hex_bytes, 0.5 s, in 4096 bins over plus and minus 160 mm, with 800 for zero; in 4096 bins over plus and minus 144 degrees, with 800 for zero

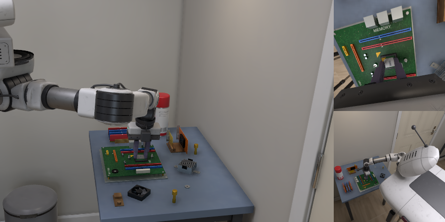R -54 687 1325, -8 99 6, 97 6 23, 26. Base. Camera 725, 2 36 93, 100 -6 0

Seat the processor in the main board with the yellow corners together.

8027F480F7D97DE7FFC7A800800800
